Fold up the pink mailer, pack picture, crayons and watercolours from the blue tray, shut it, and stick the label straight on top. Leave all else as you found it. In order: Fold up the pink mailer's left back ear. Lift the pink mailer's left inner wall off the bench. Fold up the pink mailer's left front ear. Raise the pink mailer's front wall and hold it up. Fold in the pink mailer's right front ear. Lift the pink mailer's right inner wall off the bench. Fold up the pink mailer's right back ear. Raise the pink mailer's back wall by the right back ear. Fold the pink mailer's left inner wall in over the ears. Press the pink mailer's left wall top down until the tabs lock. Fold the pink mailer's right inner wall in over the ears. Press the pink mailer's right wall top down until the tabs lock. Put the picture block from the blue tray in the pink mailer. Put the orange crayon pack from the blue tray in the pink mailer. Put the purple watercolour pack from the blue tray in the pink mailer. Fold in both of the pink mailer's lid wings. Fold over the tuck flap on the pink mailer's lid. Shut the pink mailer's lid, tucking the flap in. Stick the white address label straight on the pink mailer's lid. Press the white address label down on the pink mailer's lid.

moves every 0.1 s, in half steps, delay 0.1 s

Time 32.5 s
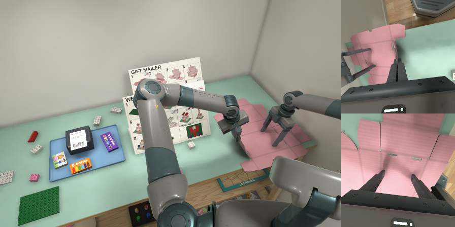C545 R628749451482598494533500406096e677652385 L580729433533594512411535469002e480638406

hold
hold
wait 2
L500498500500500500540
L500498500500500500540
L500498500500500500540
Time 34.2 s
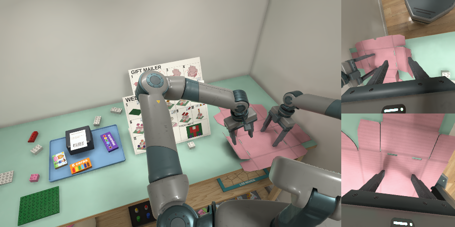C545 R628749451482598494533500406096e677652385 L583717420526596509409528469072e483628404

L545566419494500517500
L527604450493500516500e587540523
L511630478495500515500e573564527
L503626492494500513500e559568524
L499588498
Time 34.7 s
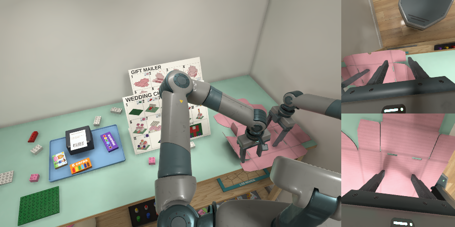C545 R628749451482598494533500406096e677652385 L590735407514599505406515468072e503630407

hold
hold
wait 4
L497500499
hold
hold
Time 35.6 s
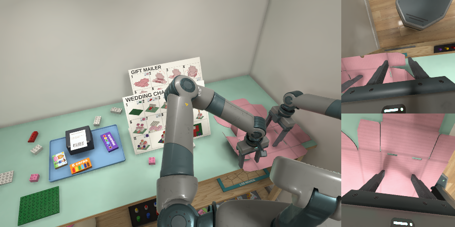C545 R628749451482598494533500406096e677652385 L590743407511599504406512468072e508636409

L498498501
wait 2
L500502500
L508518503499500503500
L514536507
L514538507
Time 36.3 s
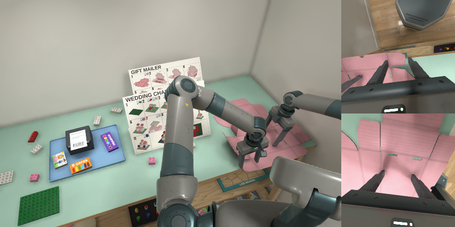C545 R628749451482598494533500406096e677652385 L591744407511599504406511468072e508637409

L510528504
L510514504
L512506504
L517502504
L520502507
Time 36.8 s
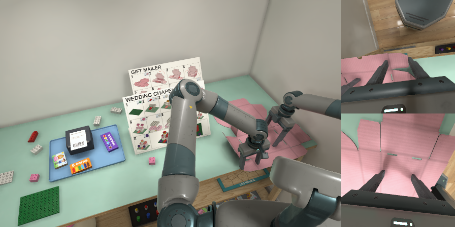C545 R628749451482598494533500406096e677652385 L593749408509600503406509468073e512641410

hold
hold
L516498507502500495500
L516496507502500495507
L516490507
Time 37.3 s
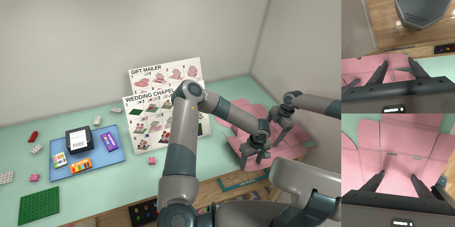C545 R628749451482598494534500406096e677652385 L594749409507600502406508467074e515642410

R495520493 L513484506
L514474507503500492500
L514468507506502487500
L516464509506502483500
L519462510509502479500e471480497
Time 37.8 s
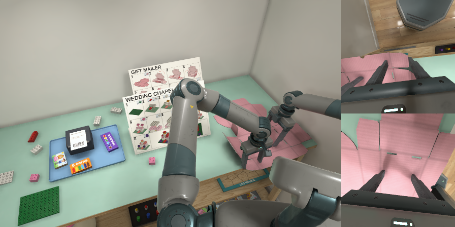C545 R628749451482598494534500406096e677652385 L595745409510599503406510467075e514640410

L524460512509500479500
L531460513509502479500
L536464516507502480500
L542468518507502480500
L549474519
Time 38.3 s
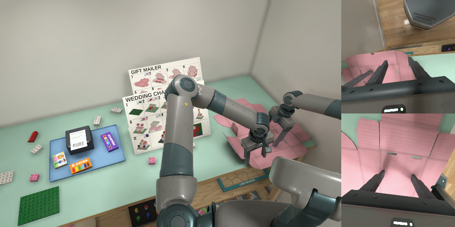C545 R628749451482598494534500406096e677652385 L598736410520598507408521467075e509636409

L554482521
L556494523
L556504523
L558518522502500495500
L558530522500500500500e559530502
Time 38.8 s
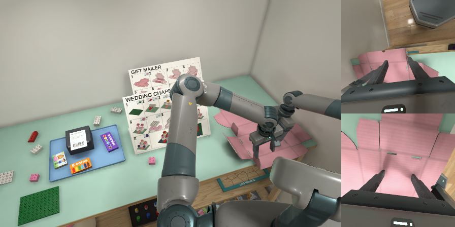C545 R628749451482598494534500406096e677652385 L608730414523597508409524468072e513634408

L555542519500502504500
L548552517496502506500
L538560513497500508500
L534550514498500505500
L528540510499500507500
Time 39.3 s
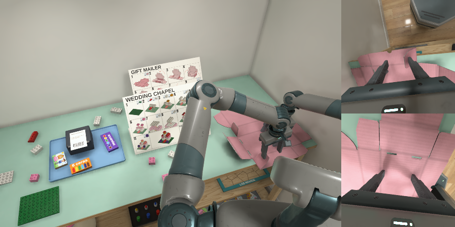C545 R628749451482598493534500406096e677652385 L619738418517598506407518468072e527641408

L522540506497500508500
L515538505497500510500
L510532503497500510500
hold
L498506501
